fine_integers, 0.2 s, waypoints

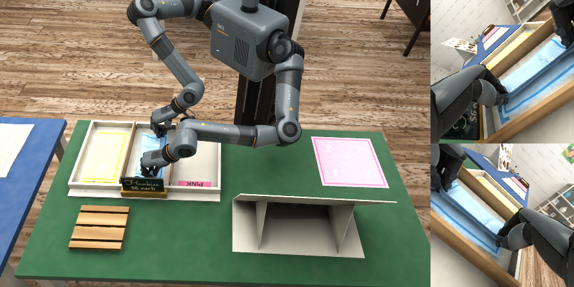R 506 -14 839, 10 -7 -99, 78 -62 12, 0, tips 17 40 124, 24 53 125, 6 51 125, -13 48 121. L 644 112 837, 7 -8 -99, -66 75 -11, 0, tips 14 -39 125, 24 -50 125, 6 -52 126, -13 -47 121. Base. Camera 1044 772 1825, -50 -45 -74, -71 71 4
50634,-1408,83923,27333,13171,835,0,1680,3969,12439,2395,5262,12542,560,5109,12528,-1260,4757,12124,64405,11231,83705,-10918,29000,-1526,0,1439,-3898,12482,2376,-5041,12492,560,-5157,12645,-1257,-4708,12095,0,0,0

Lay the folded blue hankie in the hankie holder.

50196,-985,83815,26999,13014,1041,0,1789,5343,11979,2294,4253,12154,560,4710,12337,-1215,4756,12124,63885,11782,83591,-10873,28877,-1978,0,1830,-5525,11986,2298,-4299,12261,560,-4416,12288,-1292,-4701,12097,12,0,3
